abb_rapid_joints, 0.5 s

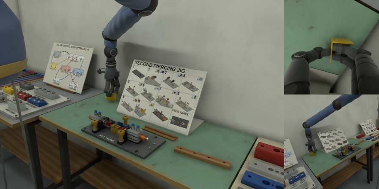R joints 78 14 -106 60 -67 -1 139, 907 -79 36, 0 0 -100, 100 -4 0, 0, tips 0 -11 157, 15 9 159, -15 9 159. Torso joints 887. Base. Camera -317 -604 521, 91 25 -34, 27 -96 2
MoveAbsJ [77.7,14.4,-106.4,59.5,-67.1,-0.9,139.2], vmax, fine, tool0;
g_MoveTo 0.0;
Set_thumb [0.0,-11.3,157.3];
Set_index [15.2,9.3,159.0];
Set_middle [-15.2,9.1,159.0];
Set_torso [886.7];
Set_base [0.0,0.0,0.0];

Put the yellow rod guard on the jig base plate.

MoveAbsJ [80.9,17.3,-104.3,65.9,-70.8,-1.3,140.0], vmax, fine, tool0;
Set_thumb [0.0,-4.6,153.6];
Set_index [15.2,4.1,156.3];
Set_middle [-15.2,3.3,156.1];
